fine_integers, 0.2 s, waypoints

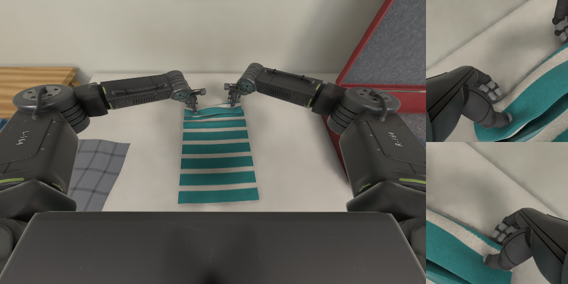R 617 -82 778, -16 16 -97, 99 7 -15, 30, tips 12 17 104, 17 60 105, 4 61 105, -10 61 102, -24 61 92. L 585 79 778, -13 -19 -97, -99 -7 15, 32, tips 13 -15 105, 17 -59 105, 3 -60 105, -10 -60 102, -23 -60 91. Base. Head 0 60. Camera 120 0 1284, 50 0 -87, 0 -100 0
61689,-8219,77823,-19986,-21205,-193,3046,1230,1698,10427,1746,5950,10530,372,6058,10499,-1010,6078,10219,-2362,6116,9174,58456,7896,77844,21434,-19708,427,3172,1287,-1521,10490,1734,-5940,10523,309,-5965,10520,-1050,-6024,10184,-2321,-5995,9146,0,0,0,16,10484

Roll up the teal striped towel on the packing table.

61442,-8206,77754,-19831,-20985,170,2326,1229,2060,10426,1746,5451,10530,372,5666,10498,-1010,5581,10219,-2312,5620,9174,58610,7897,77767,21309,-19526,80,2153,1286,-2121,10440,1734,-5441,10522,309,-5467,10520,-1049,-5626,10184,-2320,-5500,9145,-12,1,1,4,10479
